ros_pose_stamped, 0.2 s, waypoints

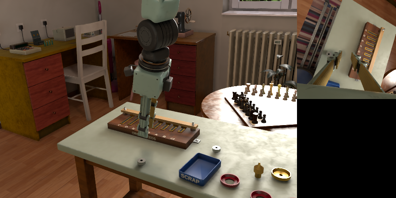R 654 -377 862, 25 -14 -96, 21 -96 20, 42. Base. Camera 147 381 1326, 51 -78 -37, -85 -53 -4
pose: {position: {x: 0.6543, y: -0.3767, z: 0.8618}, orientation: {x: 0.983, y: 0.115, z: 0.117, w: 0.086}}
gripper: {position: 0.0420}
base: {forward: 0.0000, left: 0.0000, turn_left: 0.000}

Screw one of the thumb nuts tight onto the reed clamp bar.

pose: {position: {x: 0.6421, y: -0.3385, z: 0.8534}, orientation: {x: 0.985, y: 0.154, z: 0.050, w: 0.052}}
gripper: {position: 0.0425}
base: {forward: 0.0000, left: -0.0001, turn_left: 0.000}
